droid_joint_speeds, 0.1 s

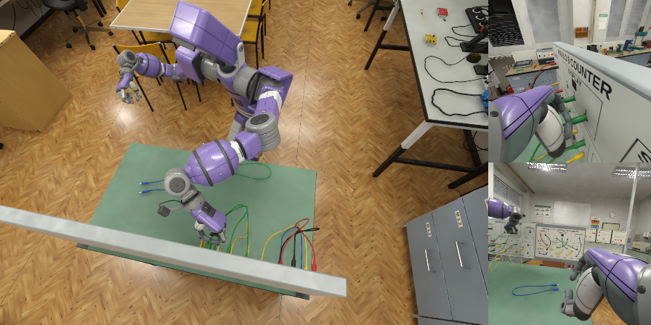R joints 15 46 52 118 105 -81 -2, 376 -345 232, 22 62 -75, 88 20 42, 9, tips 18 30 106, 18 65 108, 6 43 74, -10 40 66. L joints 143 31 -121 62 72 -99 144, 652 372 296, 45 19 -87, 38 -93 -1, 0, tips 17 -37 105, 19 -53 108, 7 -43 68, -10 -40 60. Torso joints 431. Base. Camera 680 553 1018, -37 -32 -87, -59 80 -4

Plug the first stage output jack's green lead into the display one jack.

[0.02, 0.02, -0.05, -0.01, -0.02, 0.03, 0.01, 0.91, 0.000, 0.000, 0.000, 0.000, 0.000, 0.000, 0.000, 0.000, 0.000, 0.000, 0.000, 0.000, -0.10, -0.10, 0.01, -0.29, 0.00, 0.07, -0.13, 1.00, 0.000, 0.000, 0.000, 0.000, 0.000, 0.000, 0.000, 0.000, -0.014, 0.000, -0.006, -0.014, 0.000, -0.003, -0.004, 0.00]
